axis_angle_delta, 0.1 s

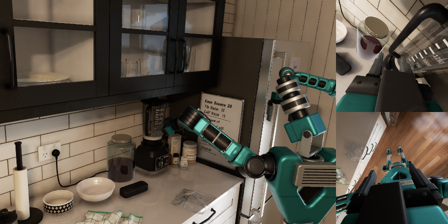R 283 21 439, 0 0 -100, 0 -100 0, 94. L 530 580 283, 52 73 -44, 85 -38 36, 48. Camera -1004 685 781, 96 -10 -25, -9 -99 6

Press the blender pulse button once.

right position: 0.0 0.0 0.0
left position: 0.3 -2.5 -3.8; rotation: 0.16 0.56 -0.81 7.4
